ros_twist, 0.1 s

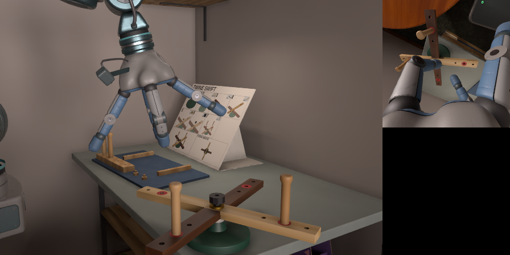R 345 -323 219, 20 -11 -97, 50 87 0, 36, tips 0 -28 157, 124 0 138, 0 27 157, -124 0 138. Camera -59 -867 353, 65 74 -17, 75 -66 -1

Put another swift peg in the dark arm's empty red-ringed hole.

twist: {linear: {x: 0.138, y: 0.237, z: 0.003}, angular: {x: -0.05, y: -0.10, z: 0.73}}
gripper: {position: 0.036}
thumb: {thumb_x: 0.000, thumb_y: 0.000, thumb_z: 0.000}
index: {index_x: 0.000, index_y: 0.000, index_z: 0.000}
middle: {middle_x: 0.000, middle_y: 0.000, middle_z: 0.000}
ring: {ring_x: 0.000, ring_y: 0.000, ring_z: 0.000}
